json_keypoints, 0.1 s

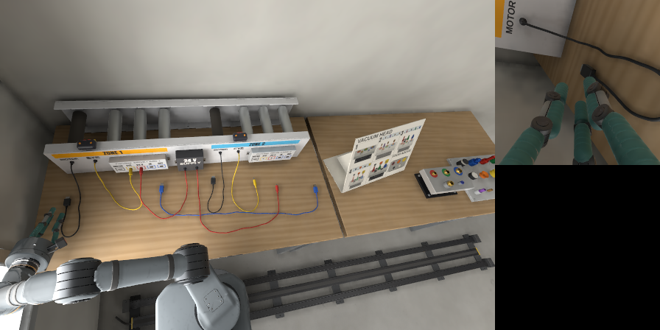R 447 542 62, 87 1 -49, -23 -87 -44, 25. Base. Camera 132 43 1004, 42 -22 -88, -17 -97 16
{"arm": {"points": [342.2, 540.4, 121.1, 452.0, 561.5, 72.1, 441.6, 522.9, 52.4]}, "base": [0.0, 0.0, 0.000]}

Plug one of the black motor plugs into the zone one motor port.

{"arm": {"points": [345.9, 540.2, 119.3, 455.9, 561.2, 70.7, 445.5, 522.5, 51.0]}}
